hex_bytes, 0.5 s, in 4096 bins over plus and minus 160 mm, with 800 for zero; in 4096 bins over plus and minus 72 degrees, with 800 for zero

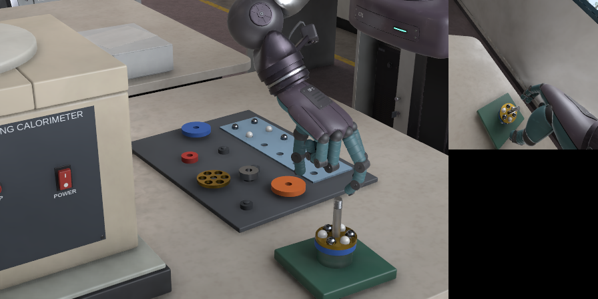R 140 480 927, 0 100 0, 80 0 -60, 70, tips 15 5 124, 24 90 125, 6 90 125, -10 40 66, -21 39 59. Base. Camera 631, 0 43 90, 100 1 0

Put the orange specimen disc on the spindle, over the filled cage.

B8A3F389C7FD7FDA224F18008008008008008008007EF800800800800800800800800800800
